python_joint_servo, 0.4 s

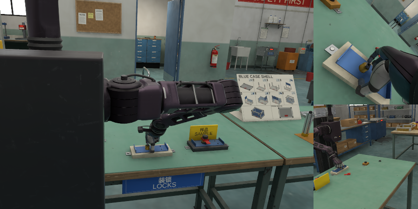R joints 94 81 -128 122 33 -39 69, 413 -296 17, -1 4 -100, 100 6 -1, 29, tips 13 12 92, 13 70 93, 5 38 53, -9 36 47, -18 35 43. Torso joints 650. Base. Camera -488 -127 504, 93 -20 -30, -19 -98 5
arm.servo_j([1.642, 1.408, -2.231, 2.135, 0.567, -0.672, 1.212])
arm.gripper.move(0.029)
arm.move_thumb(0.013, 0.012, 0.092)
arm.move_index(0.013, 0.070, 0.093)
arm.move_middle(0.005, 0.038, 0.053)
arm.move_ring(-0.009, 0.036, 0.047)
arm.move_little(-0.018, 0.035, 0.043)
torso.move(0.650)
base.move(0.000, 0.000, 0.000)

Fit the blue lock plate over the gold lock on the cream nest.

arm.servo_j([1.643, 1.408, -2.231, 2.133, 0.573, -0.670, 1.208])
arm.gripper.move(0.034)
arm.move_thumb(0.013, 0.008, 0.093)
arm.move_index(0.013, 0.074, 0.097)
arm.move_little(-0.018, 0.035, 0.044)
